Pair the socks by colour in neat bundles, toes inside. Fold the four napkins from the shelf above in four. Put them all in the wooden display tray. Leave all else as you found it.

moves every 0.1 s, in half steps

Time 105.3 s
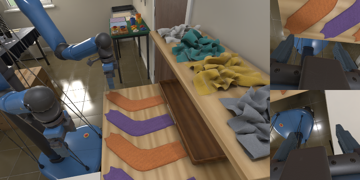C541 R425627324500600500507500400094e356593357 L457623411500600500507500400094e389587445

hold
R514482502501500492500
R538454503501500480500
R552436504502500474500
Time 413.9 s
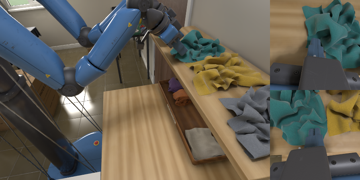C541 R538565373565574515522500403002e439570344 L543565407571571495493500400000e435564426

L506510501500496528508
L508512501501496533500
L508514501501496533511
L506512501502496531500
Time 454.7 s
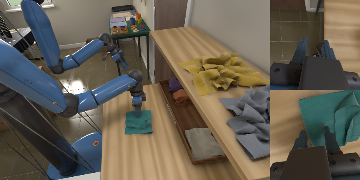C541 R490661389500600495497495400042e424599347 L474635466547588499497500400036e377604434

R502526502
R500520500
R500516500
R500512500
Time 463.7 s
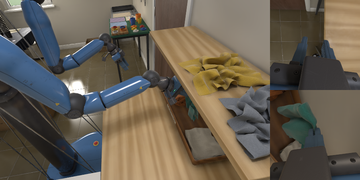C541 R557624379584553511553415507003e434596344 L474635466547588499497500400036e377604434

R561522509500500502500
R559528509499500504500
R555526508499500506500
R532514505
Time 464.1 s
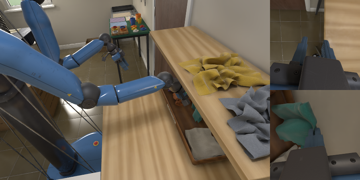C541 R572630381582556512555417508003e449587348 L474635466547588499497500400036e376604434

R508504501
R498500500
hold
hold
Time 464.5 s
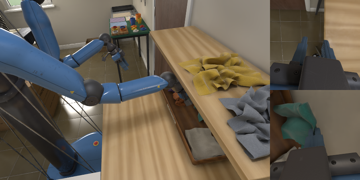C541 R573630382582556511555417508003e450586349 L474635466547588499497500400036e377604434

hold
hold
hold
hold
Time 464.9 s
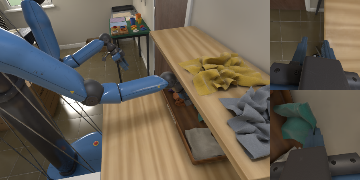C541 R573631382582556511556417508003e450586349 L474635466547588499497500400036e377604434

hold
hold
hold
hold
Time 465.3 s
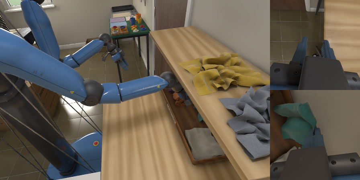C541 R573631382582556511555417508003e450586349 L474635466547588499497500400036e377604434

hold
R502516500499500506500
R504532501498500512500
R504536501498500514500
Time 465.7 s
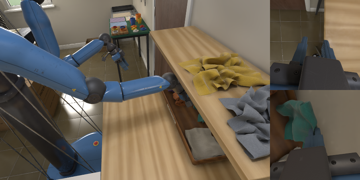C541 R574635382579561511560421509003e453584349 L474635466547588499497500400036e377604434

R502534500498500512500
R496530499499500510500
R490528499499500510500
R488524498499500510500
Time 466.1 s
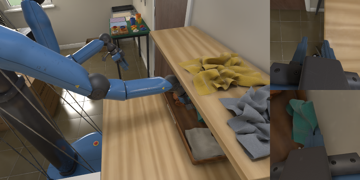C541 R573642382574567510566426510003e457581351 L474635466547588499497500400036e377604434

R486524498499500510500
R486526498499500510500
R486526498499500510500
R480526497498500512500
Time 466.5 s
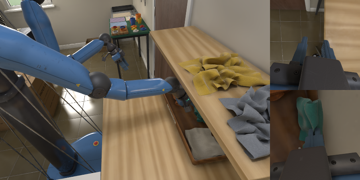C541 R570648381568573509572431510003e458580351 L474635466547588499497500400036e377604434

R472526496498500516500
R468526495497500518500
R468524495497500518500
R468526495497500518500
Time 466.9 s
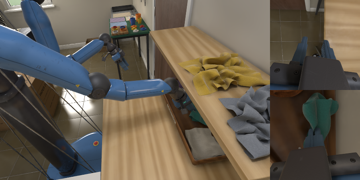C541 R563654380558581508580441511003e457580351 L474635466547588499497500400036e377604434

R468526495497500518500
R470522498499500518500
R472518496497500520500
R472516496497500520500
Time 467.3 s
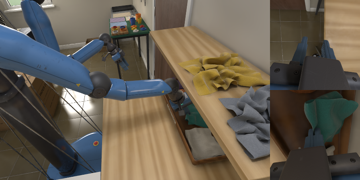C541 R556659379546589506588454512003e458580351 L474635466547588499497500400036e377604434

R472516496497500518500
R470518496497500518500
R472516496498500516500
R484510498499500510500
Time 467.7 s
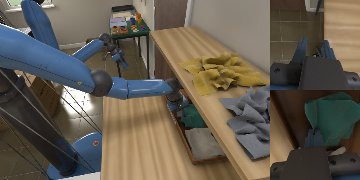C541 R550663378535594505593465513003e460578351 L474635466547588499497500400036e377604434

hold
R500498500
hold
hold
hold
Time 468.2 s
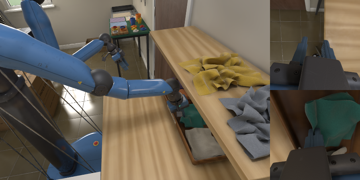C541 R550663378534594505593466513003e460578352 L474635466547588499497500400036e377604434

R498500500500492502500
R496500499497484506500
R494498497497480506500
R494498497497480504500
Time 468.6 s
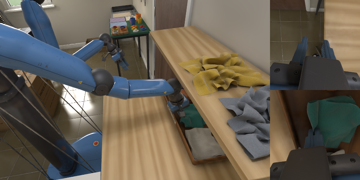C541 R550663378530595507592469525003e461577351 L474635466547588499497500400036e377604434

R494500497497480506500
R494500499497480506500
R494500499497480504500
R494500497497480506500
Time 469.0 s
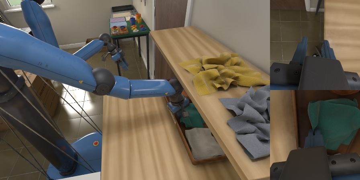C541 R548663378526596509588473539003e462576351 L474635466547588499497500400036e377604434

R494498497497480506500
R494498499499482504500
R496500499499490504500
hold
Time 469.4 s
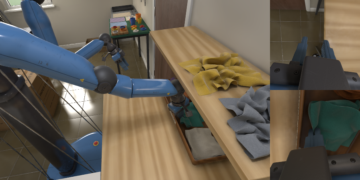C541 R547663377521597511584476549003e464574350 L474635466547588499497500400036e377604434

R500498500
hold
hold
R501500492500502500500
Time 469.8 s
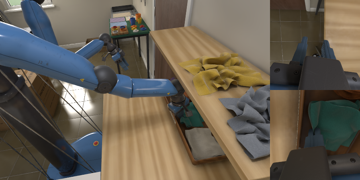C541 R547663377521597511584476548003e464574350 L474635466547588499497500400036e377604434

R500500486500504500500
R499502482502504500500
R498502484502504500500
R499502490
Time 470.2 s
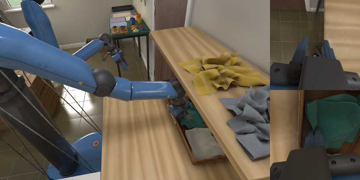C541 R547663374522597511586476546003e463576348 L474635466547588499497500400036e377604434

hold
hold
hold
R502500500500500500509
R504500501500500500514
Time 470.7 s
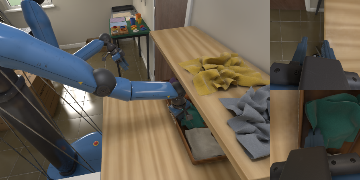C541 R548663374522597511586476545003e464575348 L474635467547588499497500400036e377604434

R504498501
R502498500500500500519
R504498503
R504496503
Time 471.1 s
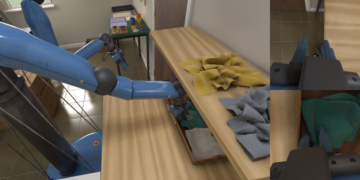C541 R548663374522597511586476545022e465574349 L474635466547588499497500400036e377604434

R502490500
R500486500
R500484500
R498482500500502498504
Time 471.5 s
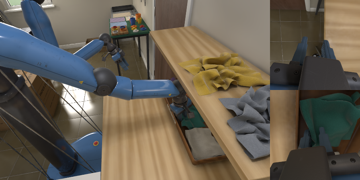C541 R549660374522597511586476545022e464575348 L474635466547588499497500400036e377604434

R498480500503510492500
R498478500508518487506
R496478499511520483500
R498476500511522483503
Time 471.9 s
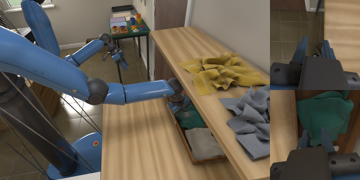C541 R548656374529595512588468536028e454584346 L474635467547588499497500400036e377604434

R498474500511522483500
R498476500512522484500
R496480501514524488500
R495482503515524494500
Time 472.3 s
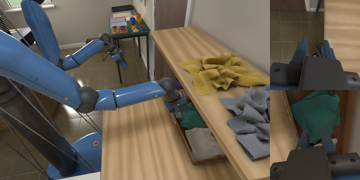C541 R548650374544589514588454515030e445591344 L474635466547588499497500400036e377604434

R495482503515524496500
R493482503514526498503
R493482503514526498500
R493484503515526496505
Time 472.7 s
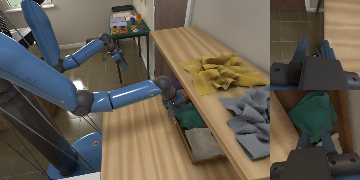C541 R546646375549586515587452492030e441593343 L474635466547588499497500400036e377604434

R493482503517526496500
R493482503517526496500
R493482503515526496500
R493482503515526496500
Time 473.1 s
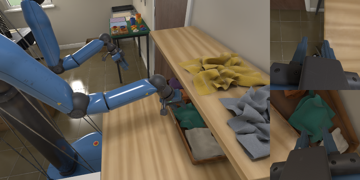C541 R545642376555582515582452468035e436595343 L474635466547588499497500400036e377604434

R494482501514526498500
R496484501514522498503
R496490501508514497500
hold
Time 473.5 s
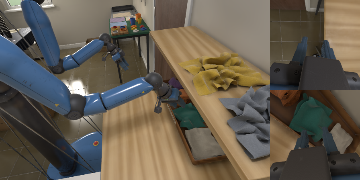C541 R544639376559580514574454451038e433597342 L474635466547588499497500400036e377604434

hold
hold
hold
hold
R513504494508512503496
